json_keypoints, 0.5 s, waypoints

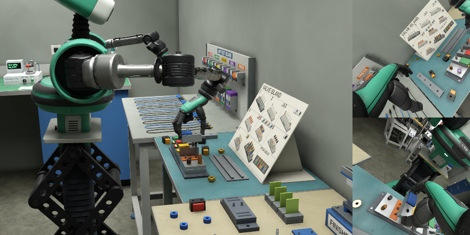R 385 -82 141, -1 -1 -100, -100 -1 1, 66, tips 15 7 125, 24 87 126, 6 87 125, -10 42 56, -22 41 51. L 398 299 255, 1 0 -100, -94 35 -1, 82, tips 15 2 124, 24 -95 126, 6 -96 125, -10 -40 66, -22 -39 60. Base. Camera 78 -1557 582, 16 95 -25, 98 -17 -2
{"right": {"points": [386.1, -81.5, 261.1, 428.4, -82.2, 140.8, 342.5, -82.7, 141.3], "thumb": [15.2, 6.5, 124.7], "index": [23.8, 87.4, 125.5], "middle": [6.5, 87.5, 125.1], "ring": [-9.9, 42.1, 56.1], "little": [-21.6, 41.4, 50.8]}, "left": {"points": [397.2, 299.1, 374.6, 350.0, 317.1, 254.3, 446.2, 281.7, 254.9], "thumb": [15.2, 1.9, 124.3], "index": [23.9, -95.4, 125.6], "middle": [6.4, -95.7, 125.1], "ring": [-9.8, -40.2, 65.8], "little": [-21.7, -38.6, 59.7]}, "base": [0.0, 0.0, 0.000]}

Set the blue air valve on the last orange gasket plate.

{"right": {"points": [385.7, -82.5, 233.7, 420.8, -82.5, 113.6, 349.7, -82.9, 113.8], "thumb": [17.1, 40.0, 119.3], "index": [22.6, 69.8, 124.3], "middle": [5.4, 70.8, 122.0], "ring": [-10.4, 41.6, 56.7], "little": [-21.2, 41.4, 50.7]}, "left": {"points": [396.8, 299.0, 374.7, 349.8, 317.2, 254.3, 445.9, 281.5, 255.0], "thumb": [14.9, 2.7, 124.3], "index": [23.9, -95.7, 125.6], "middle": [6.5, -95.8, 125.1], "ring": [-9.8, -40.1, 65.8], "little": [-21.5, -38.6, 59.7]}, "base": [0.1, 0.0, 0.000]}
